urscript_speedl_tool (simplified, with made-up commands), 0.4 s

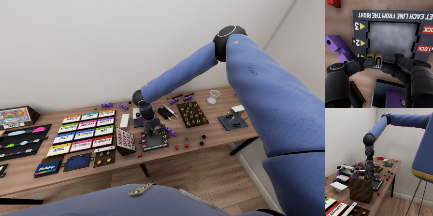R -48 725 404, 16 99 3, -96 16 -22, 12, tips 0 -18 159, 15 16 160, -15 16 160. Base. Camera 761, 0 74 67, 100 0 0

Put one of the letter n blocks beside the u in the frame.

speedl(in_tool([-0.002, -0.002, -0.010, 0.00, 0.00, 0.00]), a=5)
rq_move(226)
set_thumb([0.000, -0.003, 0.000])
set_index([0.000, 0.002, 0.000])
set_middle([0.000, 0.002, 0.000])
set_base([0.000, 0.000, 0.000])
